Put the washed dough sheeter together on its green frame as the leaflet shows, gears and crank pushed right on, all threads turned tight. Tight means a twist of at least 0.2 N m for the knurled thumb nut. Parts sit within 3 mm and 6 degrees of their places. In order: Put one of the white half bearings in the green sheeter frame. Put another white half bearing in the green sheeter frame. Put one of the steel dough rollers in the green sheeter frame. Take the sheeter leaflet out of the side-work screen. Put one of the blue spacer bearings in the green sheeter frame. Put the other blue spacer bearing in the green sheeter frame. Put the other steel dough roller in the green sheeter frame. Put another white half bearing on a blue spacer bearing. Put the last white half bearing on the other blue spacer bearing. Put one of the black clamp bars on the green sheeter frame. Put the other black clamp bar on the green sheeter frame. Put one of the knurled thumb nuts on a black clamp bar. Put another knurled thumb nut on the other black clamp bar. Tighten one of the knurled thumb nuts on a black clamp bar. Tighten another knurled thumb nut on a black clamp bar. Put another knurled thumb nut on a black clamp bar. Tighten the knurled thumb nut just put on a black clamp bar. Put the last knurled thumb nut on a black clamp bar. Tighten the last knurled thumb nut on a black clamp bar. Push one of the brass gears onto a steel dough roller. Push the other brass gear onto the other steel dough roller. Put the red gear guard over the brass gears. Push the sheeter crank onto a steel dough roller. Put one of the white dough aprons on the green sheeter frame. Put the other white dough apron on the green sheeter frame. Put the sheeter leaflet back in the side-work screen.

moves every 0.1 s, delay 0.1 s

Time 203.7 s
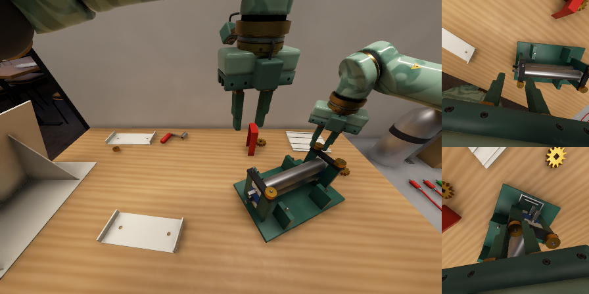C542 R578576336499600502579501439024e623530279 L518543314500600500596500527037e450498292 E501542

R499499499500561502500
R499499499500561501500
R499499499501561501500
R499499499501561501500
R499499499501561502500
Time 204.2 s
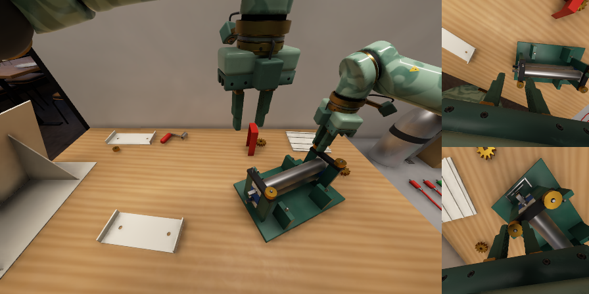C542 R578576336499600501479501402023e623533280 L518543314500600500596500527037e450498292 E501542

R499499499501559502500
R499499499500556501500
R499499499500542501500
R499499499500521501500
hold
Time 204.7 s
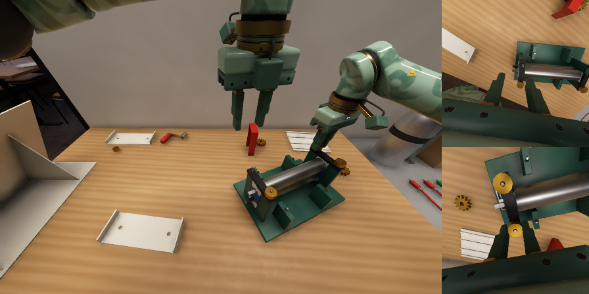C542 R578576336500600502406500465023e623537280 L518543314500600500596500527037e450498292 E501542

hold
R499499499500500501510
hold
hold
hold
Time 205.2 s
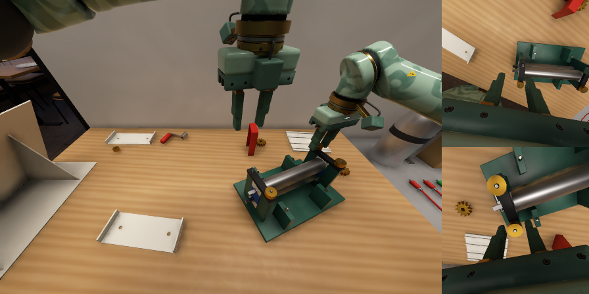C542 R578576335499600502405500470034e623538280 L518543314500600500596500527037e450498292 E501542

R500499500500496500500
R500499500500478500500
R499499499500458499500
R500500499500445499500
R500500499500441499500
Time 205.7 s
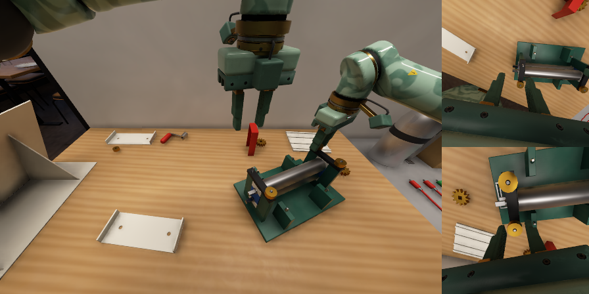C542 R577575336499600501419500442033e623536280 L518543314500600500596500527037e450498292 E501542

R500499500500440499500
R500499500500439499500
R500499499500439499500
R500499499501439499500
R500499499501439500500
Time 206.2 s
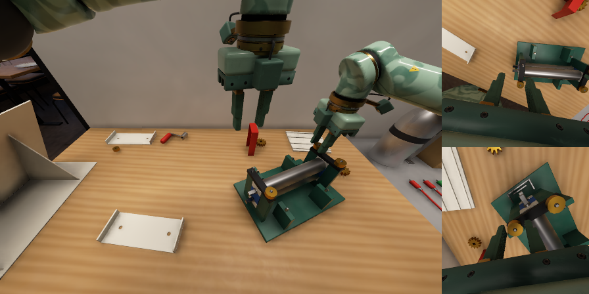C542 R578576336499600501516501401033e624532279 L518543314500600500596500527037e450498292 E501542

R500499499500439499500
R500499500500439499500
R500499500500440499500
R500499500500439499500
R500499499500439499500
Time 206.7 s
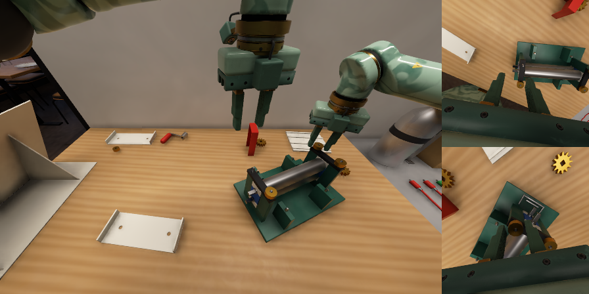C542 R578576336499600501596502471033e624528279 L518543314500600500596500527037e450498292 E501542

R500500499501439499500
R500499499501440499500
R500499500500443499500
R500499499500449499483
R500500500500468500500
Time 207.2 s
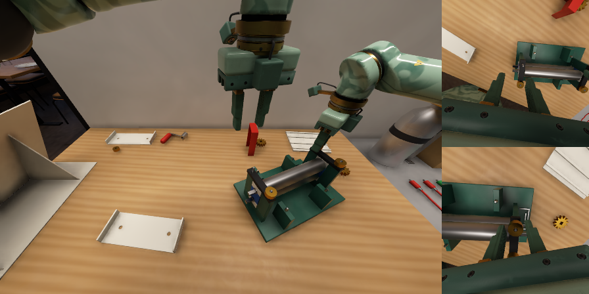C542 R578575336499600502569499572033e623525278 L518543314500600500596500527037e450498292 E501542

R500500499500488500500
hold
R499499499500504500500
R499499499500523500500e500500500
R499499499500542501490
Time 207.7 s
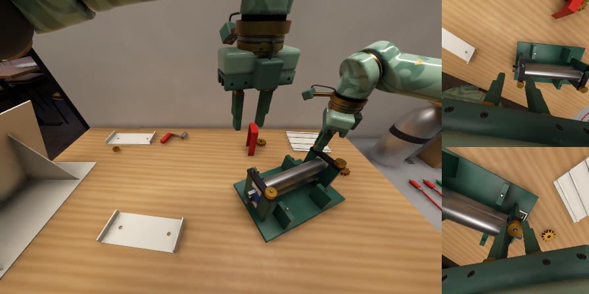C542 R578576336499600502547499588024e623524278 L518543314500600500596500527037e450498292 E501542

R499499499500554501500
R499499499500559501500
R499499499500561502500
R499499499500561502500
R499499499500561502500
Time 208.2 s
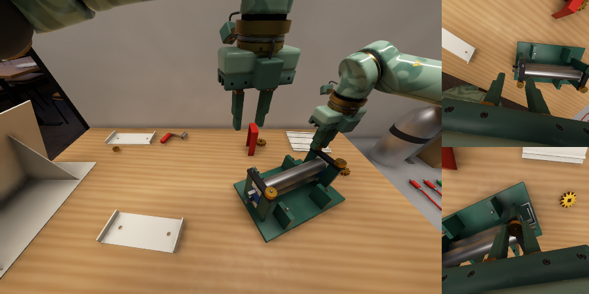C542 R578575335500600502599500513024e623526278 L518543314500600500596500527037e450498292 E501542

R499499499500561502500e501504500
R499499499500561502500
R499499499500561502500
R499499499500561502500
R499499499501561501500
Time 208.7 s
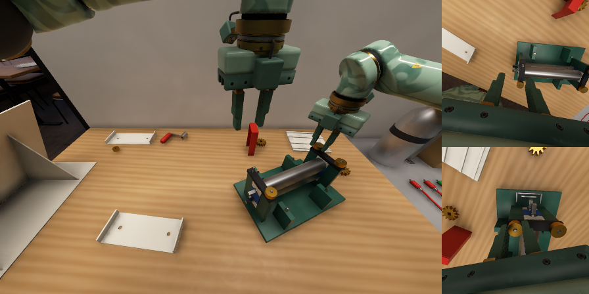C542 R578575335499600501554501416023e623529279 L518543314500600500596500527037e450498292 E501542

R499499499501561501500
R499499499501561501500
R499499499501560502500
R499499499501560502500
R499499499500558502500
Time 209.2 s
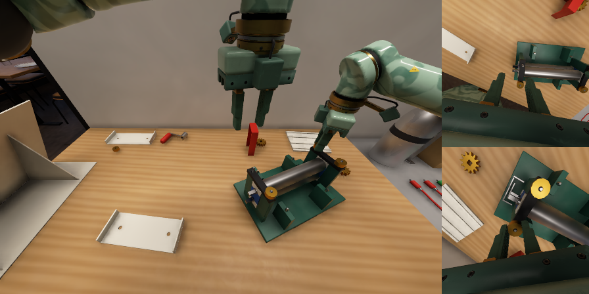C542 R578575335500600501458501409023e623534280 L518543314500600500596500527037e450498292 E501542

R499499499500552501500
R499499499500532501500
hold
hold
hold
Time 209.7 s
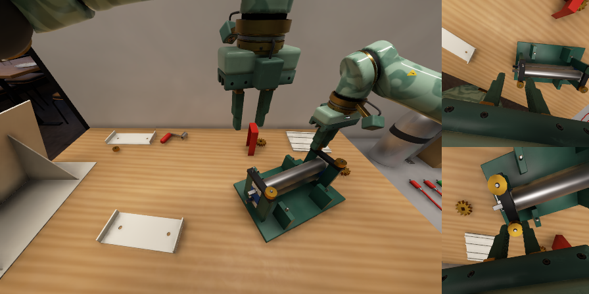C542 R578575336499600502405500470023e623537280 L518543314500600500596500527037e450498292 E501542

R499499499500500501510
hold
hold
hold
R500499499500488500500
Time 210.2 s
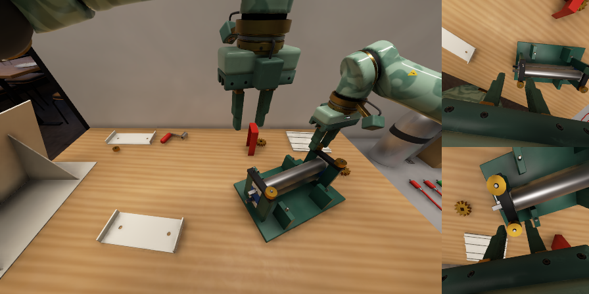C542 R577575335499600501405499470033e623537280 L518543314500600500596500527037e450498292 E501542

R500499499500467499500
R500499500500451499500
R500499500500443499500
R500500499500440499500
R500499499500439499500
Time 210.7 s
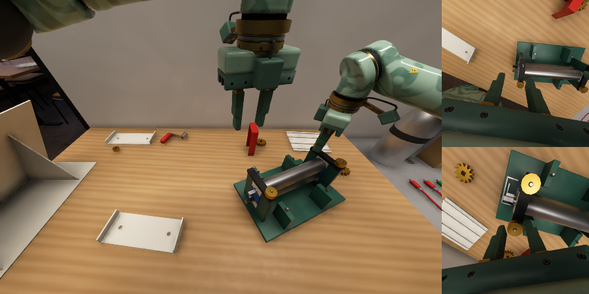C542 R578575336499600501451501413033e623535280 L518543314500600500596500527037e450498292 E501542

R500499499500439499500
R500499500501439500500
R500499500500440500500
R500500499500439499500
R500499499501439499500
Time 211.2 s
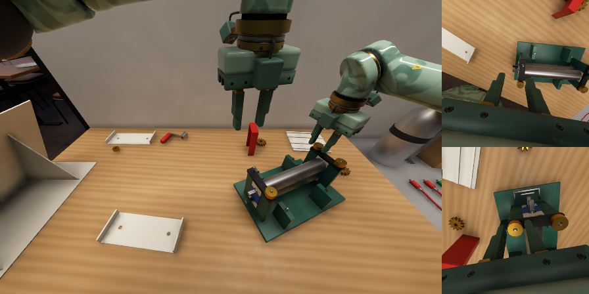C542 R577575336498600501557502418033e624530279 L518543314500600500596500527037e450498292 E501542

R500499499501439499500
R500499500500439499500
R500499500500440499500
R500499500501440499500
R500499499500439499500
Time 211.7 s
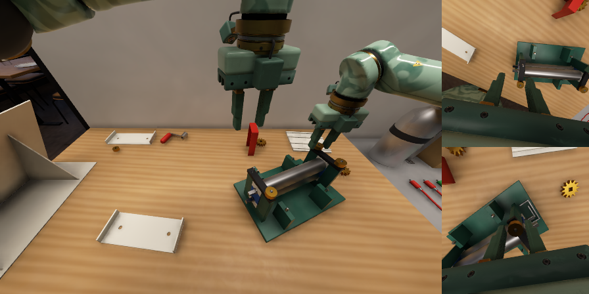C542 R578575336499600501599501516033e623527278 L518543314500600500596500527037e450498292 E501542

R500500499500441499500
R499499499500444499500
R500499499500457500483e499493499
R500499499500479500500
R499499499500495500500
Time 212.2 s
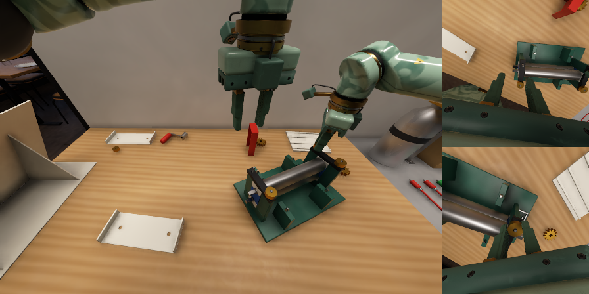C542 R578576336499600501547500588024e623524278 L518543314500600500596500527037e450498292 E501542

hold
R499499499500512500500
R499499499500533500490
R499499499500550501500
R499499499500558501500
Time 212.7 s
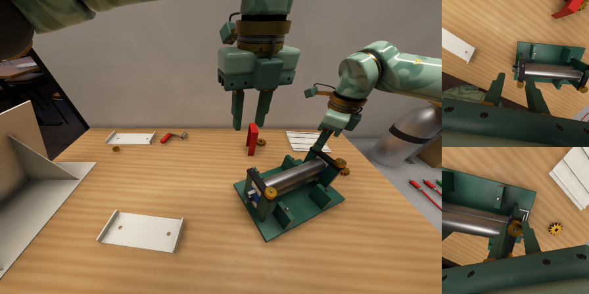C542 R577576336499600501570500571024e623524278 L518543314500600500596500527037e450498292 E501542

R499499499500561501500
R499499499500561501500
R499499499500561502500
R499499499501561502500
R499499499501562502500
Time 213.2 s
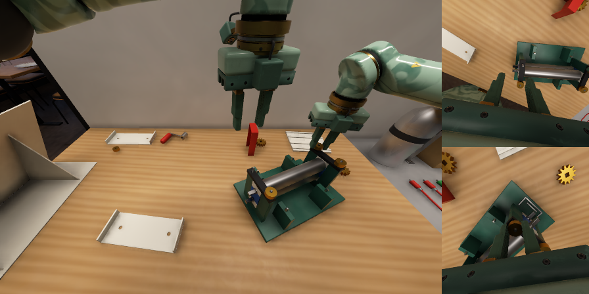C542 R578576336499600501595501469024e623527279 L518543314500600500596500527037e450498292 E501542

R499499499500561502500
R499499499500561502500
R499499499500561501500e500505501
R499499499500561501500
R499499499500561501500
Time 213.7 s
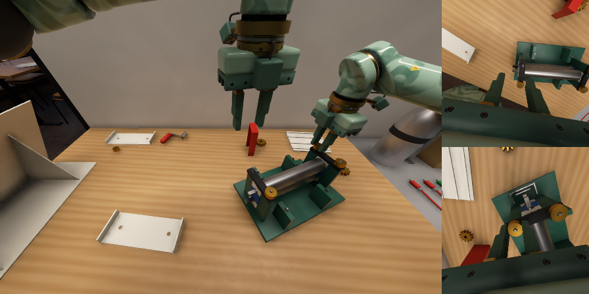C542 R578576336499600501513501401023e623531279 L518543314500600500596500527037e450498292 E501542

R499499499501561502500
R499499499501561502500
R499499499500559501500
R499499499500556501500
R499499499500542501500
